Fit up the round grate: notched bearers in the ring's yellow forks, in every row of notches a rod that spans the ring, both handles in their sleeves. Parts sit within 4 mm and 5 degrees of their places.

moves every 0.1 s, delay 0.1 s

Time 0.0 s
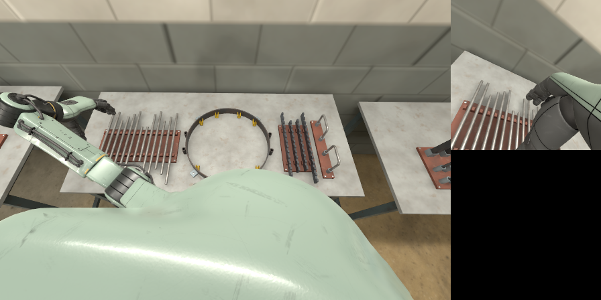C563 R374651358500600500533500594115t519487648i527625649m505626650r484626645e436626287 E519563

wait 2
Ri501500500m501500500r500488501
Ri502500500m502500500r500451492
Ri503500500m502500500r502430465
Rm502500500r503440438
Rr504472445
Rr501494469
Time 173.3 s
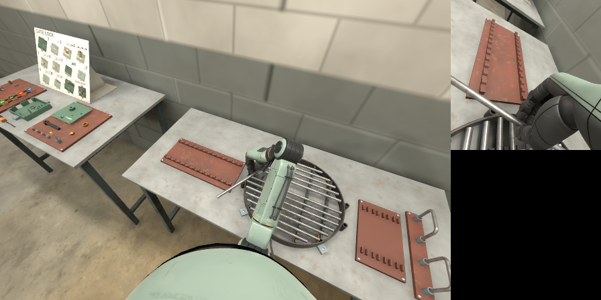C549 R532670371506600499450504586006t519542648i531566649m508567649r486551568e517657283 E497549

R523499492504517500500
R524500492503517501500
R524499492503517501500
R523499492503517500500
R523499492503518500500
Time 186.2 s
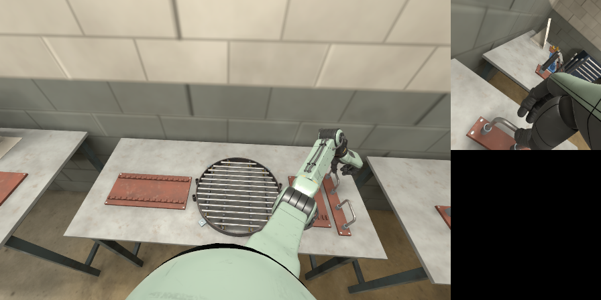C549 R630682381505600500600495494020t519537648i531576650m508576650r487549579e546627309 E497549

R498514499
R499514500
R500511500t500501500i500499500m500498500
R500506500t500505500i500496500m500495500
R500503500m500495500
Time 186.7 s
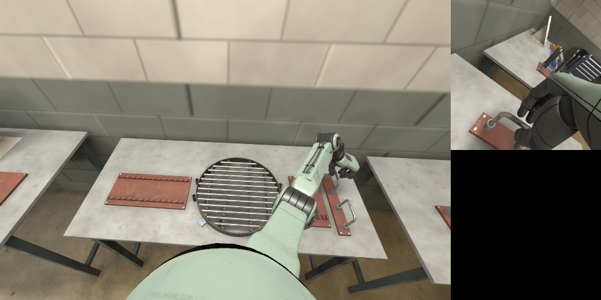C549 R630688381505600499600495493019t519537648i531575650m508575650r487549579e546626309 E497549

Rt500504500i500496500m500494500
Rt500504500i500495500m500494500
Rt500504500m500494500
Rt500499500i500495500m500499499
Ri500495500
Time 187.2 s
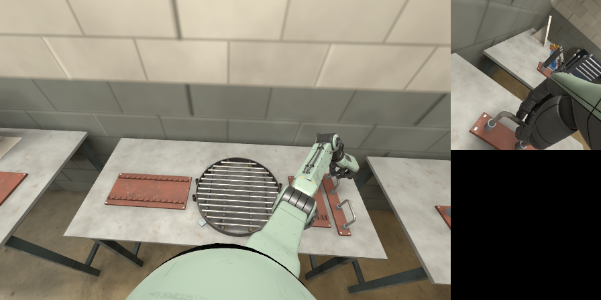C549 R630689381505600500600495493007t519542649i531569650m508568651r487549579e546626309 E497549

Rt501507498i499498499m500496498
Rt501515496i498497498m499493498r500500497
Rt502519494i498496497m499491497
R500496500t502517495i499494498r500500496
R499489499r500500497
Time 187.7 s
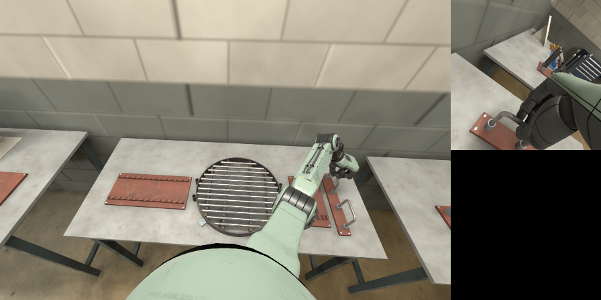C549 R630689381505600499600495493005t519543648i530568649m508567650r487549577e546626309 E497549

R496479499t502515495r500500497
R490473498r500500497
R477477495500500501500r500501497
R465486492
R456492490500500501500t501515495r500501497
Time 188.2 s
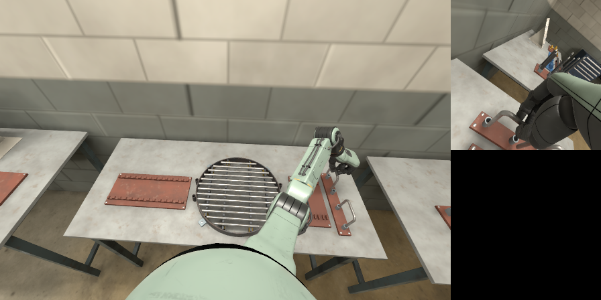C549 R623678379505600500600495493005t520543649i531568650m508567650r487549572e542631307 E497549

R451495490500500502500
R448498489r500501497
R448499488499500502500
R447500488
R448501488499500502500r500501499
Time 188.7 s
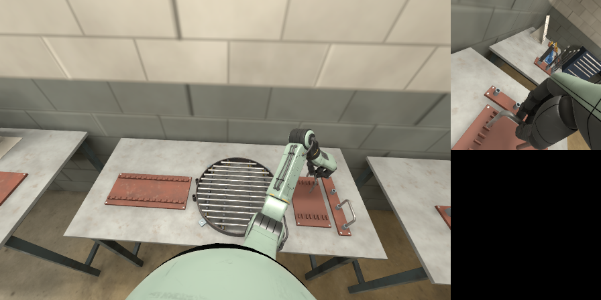C549 R595676373503600501600497493005t520543649i531568650m508567650r487551568e527646298 E497549

R448503488
R449504489500500502500
R458506491500500502500
R470509493
R483508496
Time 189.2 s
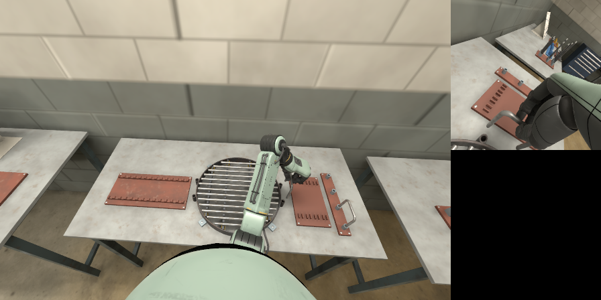C549 R570678367501600501600499494005t520543649i531568650m508567650r487552568e514654290 E497549

R493504499
R499501500t500514495m499491495
hold
hold
R500500500499499500500
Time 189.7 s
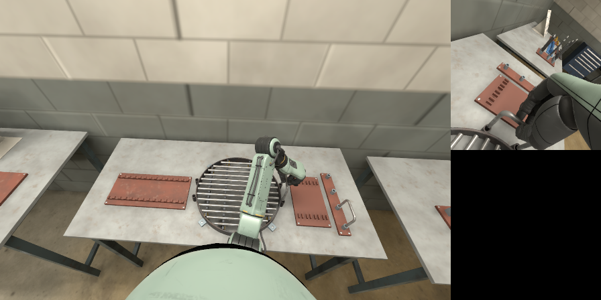C549 R566680366500600500600500493005t519543648i531568650m508566650r487552568e512656288 E497549

R500500500498498499500
R499500500498497499500
R499500500499497499500
R500501500
R500503500
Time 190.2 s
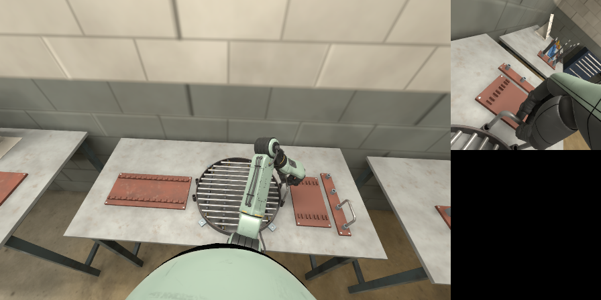C549 R566680366502600498600498498005t519543648i531568650m508566650r487552568e511656287 E497549

R500505500
R499508500
R499511500
R500513500
R500512500
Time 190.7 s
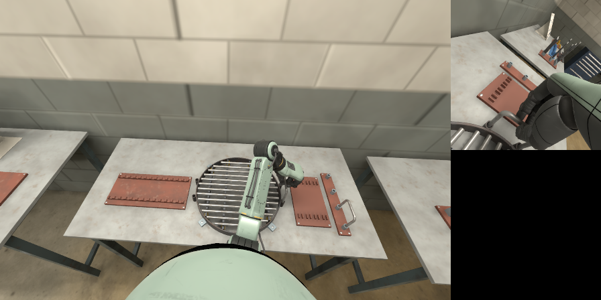C549 R566685366502600498600498498005t519543648i531567650m508566650r487552568e511656286 E497549

R500512499
R500510500
R500507500
hold
hold
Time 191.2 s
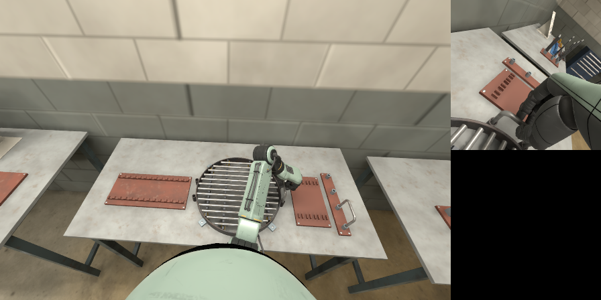C549 R566691366502600498600498498005t519543648i531567650m508566650r487552568e511657285 E497549

Rt500511497i499495498m500493497
R500499500t500504499i500498499m500498499
Rt500499500i500501500m500501500
R500499500
Ri500501500m500501500
R500498500t500499500i500501500
R500492500t500497500i500503500m500503500
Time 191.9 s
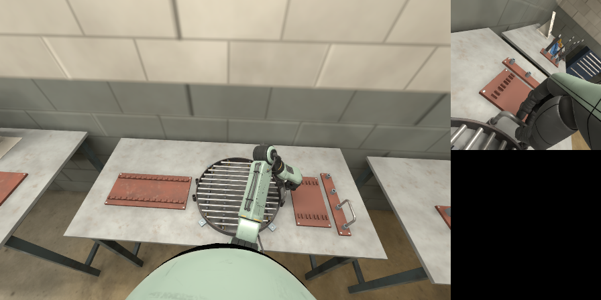C549 R566690366502600498600498498009t519541649i531569650m508568650r487552568e511657285 E497549

R502484499t500494500i500507500m500507500r500499503
R513478494t500496500i500506500r500499506
R527476488t500498500r500499506
R539481483500501501500r500499507
R546489480500501502500r500499506
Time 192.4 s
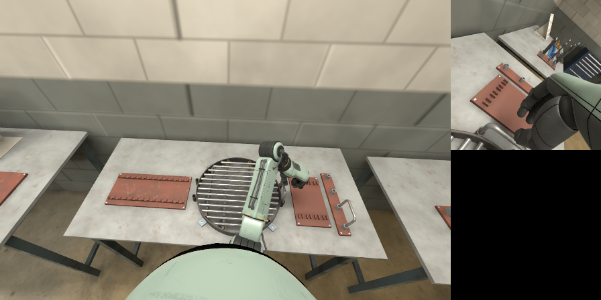C549 R573681364502600498600498498020t519536649i531575650m508575650r487550573e514656286 E497549

R548494479r500498505
R549496478501501501500t500501500
R549498479501501501500
R548499479501501501500
R548500479501501501500
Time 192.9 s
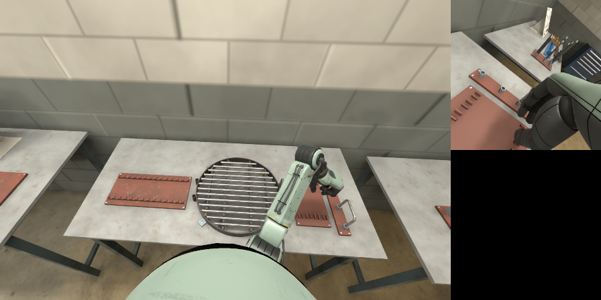C549 R599678352498600499600502496020t519537649i531576650m508575650r487548579e526654284 E497549

R548501479
R547503480500501500500
R543506481501501501500
R531509486501501500500
R519512491
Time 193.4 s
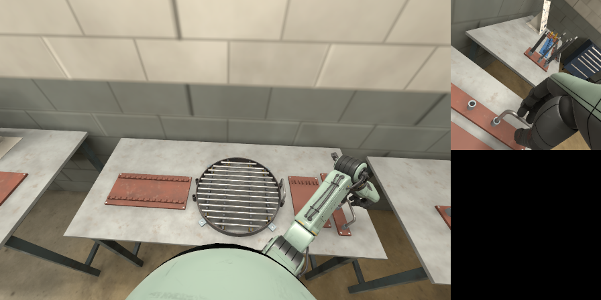C549 R625679341495600500600505495020t519537649i531576650m508575650r487548579e539650282 E497549

R508508497
hold
hold
hold
R499507499
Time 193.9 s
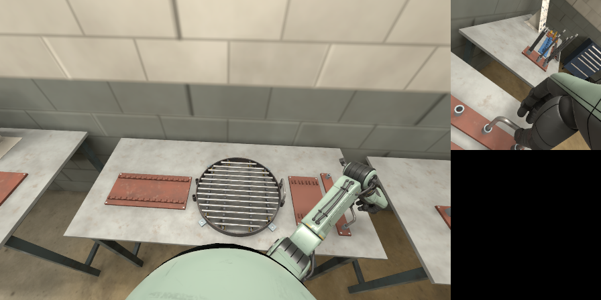C549 R631682339496600501600504494020t519537649i531576650m508575650r487548579e541649281 E497549

R499514499
R499514499
R500510500t500502500i500498500m500498500
R500506500t500505500i500495500m500494500
R500503500t500505500i500495500
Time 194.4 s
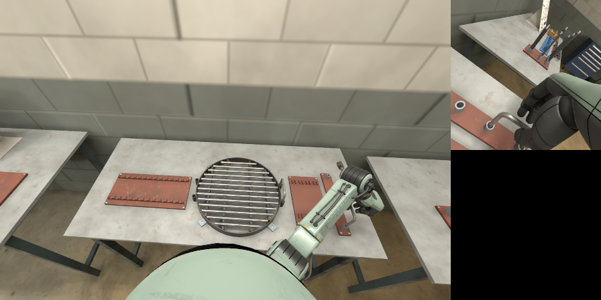C549 R630688338496600500600504494019t519537649i531575650m508575650r487548579e540650280 E497549

Rt500505500i500494500m500494500
Rt500505500i500494500m500494500
R499500500t500505500i500494500m500497500
Rt500502499i499499499m500498499
Rt501508497i499497498m500496497r500500499
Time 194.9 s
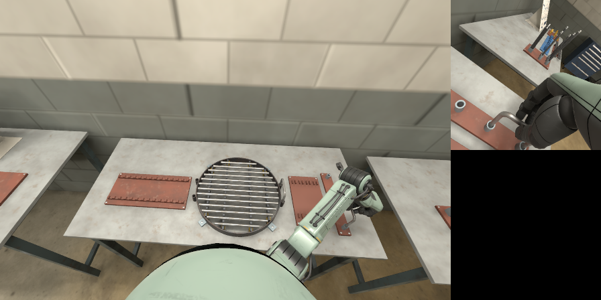C549 R630689338496600501600504494007t519542650i532568651m508568651r487548579e539651280 E497549

Rt502514495i498495497m500494496r500500496
Rt502517494i498493497m500492496
R500499500r500500496
R500495499t501515495i499493498r500500497
R499489499r500500497
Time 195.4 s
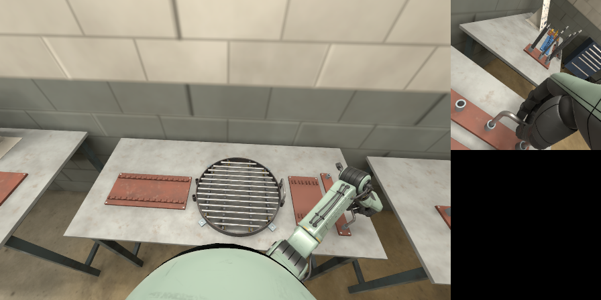C549 R630689338496600500600504494005t520544648i530568649m509567650r487548575e539651280 E497549

R496479500r500501497
R488472499500499500500
R471476497500495500500r500501497
R456485494500491501500
R453492494500486501500r500501497
